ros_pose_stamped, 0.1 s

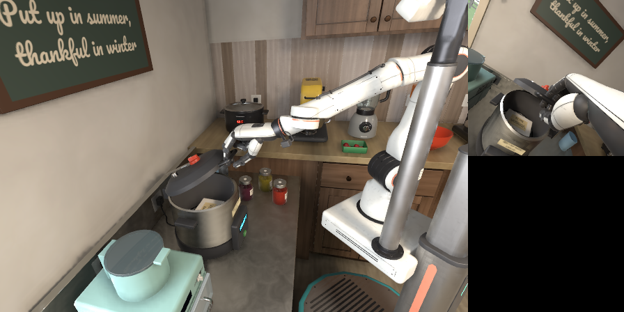R 358 458 1171, 31 28 -91, 70 59 42, 3, tips 23 64 173, 33 90 177, 9 87 176, -14 57 90, -30 56 81. Camera -333 824 1600, 79 -41 -45, -49 -87 -7
pose: {position: {x: 0.3575, y: 0.4580, z: 1.1707}, orientation: {x: 0.411, y: 0.886, z: 0.195, w: 0.085}}
gripper: {position: 0.0027}
thumb: {thumb_x: 0.0226, thumb_y: 0.0645, thumb_z: 0.1734}
index: {index_x: 0.0329, index_y: 0.0903, index_z: 0.1773}
middle: {middle_x: 0.0090, middle_y: 0.0867, middle_z: 0.1756}
ring: {ring_x: -0.0138, ring_y: 0.0569, ring_z: 0.0901}
little: {little_x: -0.0299, little_y: 0.0555, little_z: 0.0812}

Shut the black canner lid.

pose: {position: {x: 0.3476, y: 0.4498, z: 1.1306}, orientation: {x: 0.411, y: 0.888, z: 0.188, w: 0.085}}
gripper: {position: 0.0000}
thumb: {thumb_x: 0.0226, thumb_y: 0.0665, thumb_z: 0.1727}
index: {index_x: 0.0327, index_y: 0.0887, index_z: 0.1770}
middle: {middle_x: 0.0091, middle_y: 0.0863, middle_z: 0.1755}
ring: {ring_x: -0.0138, ring_y: 0.0570, ring_z: 0.0860}
little: {little_x: -0.0289, little_y: 0.0564, little_z: 0.0782}
